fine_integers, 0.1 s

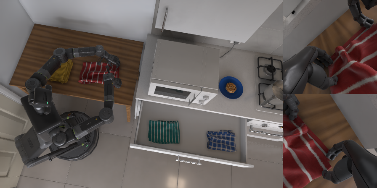R 586 33 803, -31 16 -94, 89 -29 -34, 35, tips 15 22 125, 23 72 125, 6 72 125, -10 40 66, -22 39 60. L 677 190 797, 1 -1 -100, -72 69 -2, 36, tips 15 -21 125, 22 -72 126, 4 -73 125, -12 -72 121, -28 -75 109. Base. Camera 349 -611 2441, 22 26 -94, 84 -55 5
58598,3256,80307,-22860,-16430,2216,3531,1489,2175,12453,2344,7179,12533,647,7232,12492,-984,4019,6591,-2164,3912,5994,67670,19049,79653,-12329,28812,-260,3610,1542,-2149,12455,2155,-7249,12587,445,-7268,12525,-1215,-7227,12131,-2758,-7451,10945,0,0,0

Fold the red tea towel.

58629,3127,80865,-22993,-16347,2290,4983,1493,1553,12451,2344,8079,12533,647,8132,12592,-989,4019,6573,-2144,3914,6001,67700,19025,80286,-12209,28881,-267,3939,1408,-1899,12489,2096,-7331,12615,445,-7358,12524,-1296,-7315,12131,-2759,-7608,10944,5,-15,0
